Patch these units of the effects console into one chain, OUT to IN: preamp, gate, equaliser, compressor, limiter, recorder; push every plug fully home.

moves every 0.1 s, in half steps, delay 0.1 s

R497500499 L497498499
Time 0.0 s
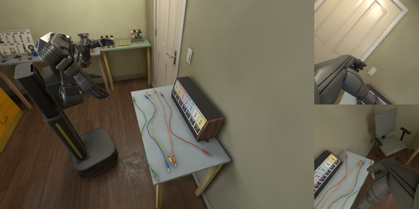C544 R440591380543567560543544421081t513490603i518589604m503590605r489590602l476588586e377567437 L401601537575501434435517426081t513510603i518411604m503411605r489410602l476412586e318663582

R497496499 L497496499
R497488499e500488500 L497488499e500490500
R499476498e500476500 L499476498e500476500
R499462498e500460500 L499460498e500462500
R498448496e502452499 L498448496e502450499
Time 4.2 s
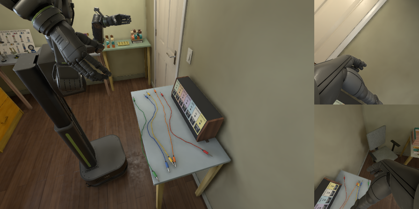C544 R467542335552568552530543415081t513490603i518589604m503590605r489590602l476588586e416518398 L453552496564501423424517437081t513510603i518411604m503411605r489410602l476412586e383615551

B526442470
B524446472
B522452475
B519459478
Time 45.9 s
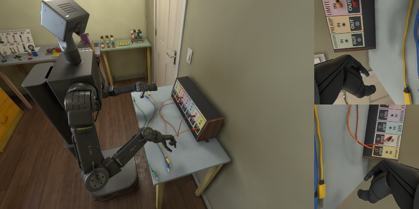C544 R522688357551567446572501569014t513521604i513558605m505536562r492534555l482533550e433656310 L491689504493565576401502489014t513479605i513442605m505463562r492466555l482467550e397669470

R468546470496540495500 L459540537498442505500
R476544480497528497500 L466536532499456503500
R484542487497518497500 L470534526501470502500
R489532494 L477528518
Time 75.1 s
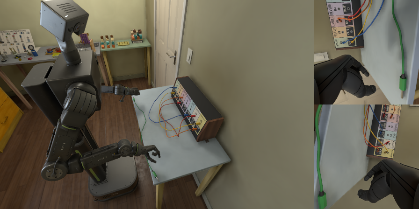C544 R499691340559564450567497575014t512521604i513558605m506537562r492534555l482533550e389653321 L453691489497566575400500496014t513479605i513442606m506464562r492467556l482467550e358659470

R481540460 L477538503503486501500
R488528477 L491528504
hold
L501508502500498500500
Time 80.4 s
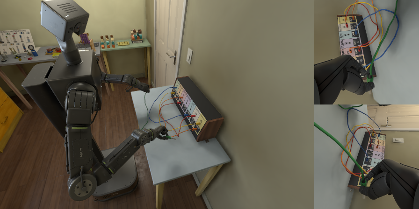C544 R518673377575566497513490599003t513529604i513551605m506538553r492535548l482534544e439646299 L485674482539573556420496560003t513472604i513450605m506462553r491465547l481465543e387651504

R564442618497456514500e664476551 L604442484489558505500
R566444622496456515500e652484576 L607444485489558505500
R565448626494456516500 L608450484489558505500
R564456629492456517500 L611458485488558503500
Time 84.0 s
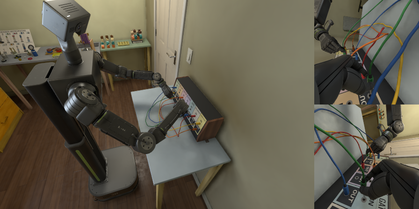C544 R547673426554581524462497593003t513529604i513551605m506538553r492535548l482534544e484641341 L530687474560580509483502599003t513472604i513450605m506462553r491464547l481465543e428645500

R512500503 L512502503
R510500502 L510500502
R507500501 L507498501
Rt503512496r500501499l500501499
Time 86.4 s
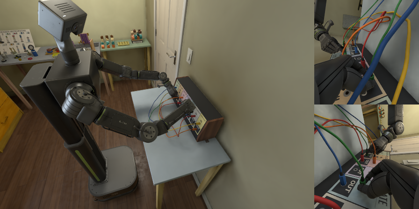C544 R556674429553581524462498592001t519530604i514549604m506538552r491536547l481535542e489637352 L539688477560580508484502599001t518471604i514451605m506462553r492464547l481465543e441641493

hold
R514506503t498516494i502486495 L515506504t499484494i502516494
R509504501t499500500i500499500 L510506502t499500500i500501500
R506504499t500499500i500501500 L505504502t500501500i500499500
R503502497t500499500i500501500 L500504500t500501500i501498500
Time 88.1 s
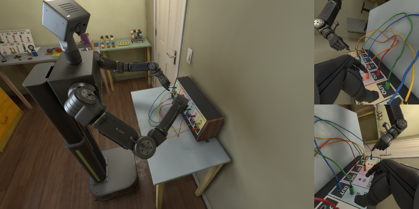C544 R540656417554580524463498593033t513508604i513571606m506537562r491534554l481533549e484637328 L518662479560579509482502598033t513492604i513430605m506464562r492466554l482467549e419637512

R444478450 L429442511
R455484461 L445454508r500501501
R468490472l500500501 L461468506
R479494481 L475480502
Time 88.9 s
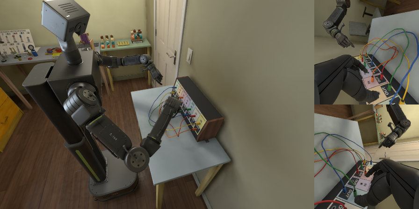C544 R531653409554581524462497593033t513508604i513571606m506537562r491534555l482533550e479636318 L507652480560580509483502598033t513492604i513430605m506464563r492467556l482467550e409632519

hold
hold
hold
hold
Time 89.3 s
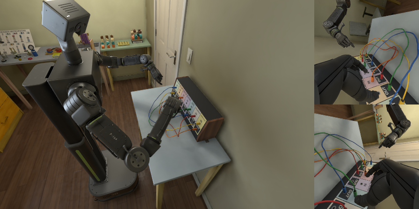C544 R531652409554581524462497593033t513508604i513571606m506537562r491534555l482533550e479635318 L507652480560580509483502598033t513492604i513430605m506464563r492467556l482467550e409632519

hold
hold
hold
hold
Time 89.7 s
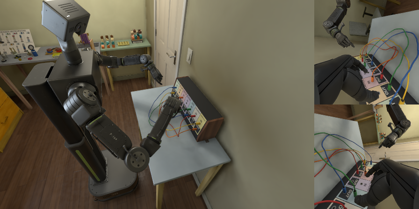C544 R531652409554581524462498593033t513508604i513571606m506537562r491534555l482533550e479635318 L507652480560580509483502598033t513492604i513430605m506464563r492467556l482467550e409632519

done
